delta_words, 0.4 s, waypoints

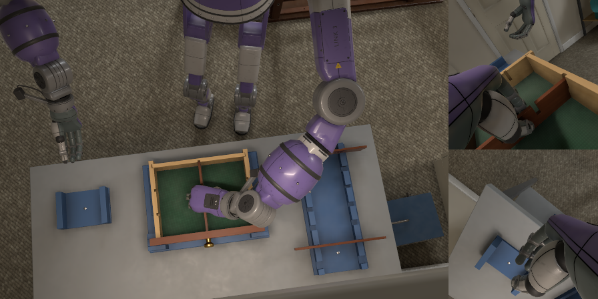R -415 1082 224, 11 20 -97, -12 97 19, 16, tips 15 31 125, 22 62 125, 4 62 125, -12 63 122. L -57 1113 133, -12 98 14, 98 14 -12, 3, tips 16 -39 124, 19 -59 126, 4 -55 125, -13 -51 122. Base. Camera 1193, 0 98 22, 100 0 0

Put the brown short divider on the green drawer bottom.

R right 0 open 1t500500500i500500500m500500500r500500500 L right 1 up 4 open 16t499510500i500491499m500490500r500489500 B500500500
